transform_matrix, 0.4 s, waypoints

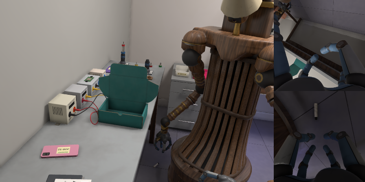R 25 -419 122, -2 0 -100, -68 -73 1, 47, tips 0 -33 179, 34 0 179, 0 33 179, -34 0 179. L 701 234 639, -4 -84 -53, 26 51 -82, 17, tips 0 19 163, 146 0 157, 0 -18 163, -146 0 158. Base. Camera 1509 524 1465, -69 -59 -42, -67 74 5
right matrix: 0.735 -0.678 -0.017 0.025 -0.679 -0.735 -0.003 -0.419 -0.010 0.013 -1.000 0.122; gripper: 0.047; thumb: 0.000 -0.033 0.179; index: 0.034 0.000 0.179; middle: 0.000 0.033 0.179; ring: -0.034 0.000 0.179
left matrix: -0.965 0.260 -0.041 0.701 0.173 0.507 -0.845 0.234 -0.198 -0.822 -0.534 0.639; gripper: 0.017; thumb: 0.000 0.019 0.163; index: 0.146 0.000 0.157; middle: 0.000 -0.018 0.163; ring: -0.146 0.000 0.158
base: 0.000 0.000 0.000

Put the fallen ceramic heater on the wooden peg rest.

right matrix: 0.720 -0.688 -0.090 0.137 -0.691 -0.723 0.001 -0.395 -0.066 0.062 -0.996 0.101; index: 0.033 0.000 0.179; ring: -0.032 0.000 0.179
left matrix: -0.965 0.260 -0.041 0.702 0.173 0.507 -0.844 0.234 -0.199 -0.822 -0.534 0.638; gripper: 0.018; thumb: 0.000 0.019 0.162; middle: 0.000 -0.019 0.163; ring: -0.145 0.000 0.158
